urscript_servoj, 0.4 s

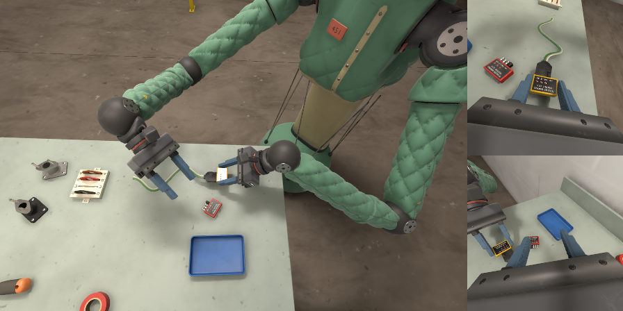R joints 54 23 -36 91 -86 82 -66, 845 2 161, -6 83 -55, 91 27 31, 60. L joints 33 31 -41 124 -142 70 15, 718 9 38, 57 -56 -61, -70 -71 0, 49. Torso joints 626. Camera 891 217 660, -35 -33 -88, -72 69 3
servoj([0.9403, 0.4039, -0.6360, 1.5942, -1.5037, 1.4293, -1.1510]) # right
rq_move(116) # right
servoj([0.5805, 0.5347, -0.7160, 2.1696, -2.4814, 1.2227, 0.2666]) # left
rq_move(142) # left
set_torso([0.626])

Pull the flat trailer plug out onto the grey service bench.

servoj([0.6903, 0.5940, -0.6906, 2.1123, -2.2734, 1.1746, 0.0502]) # left
rq_move(164) # left
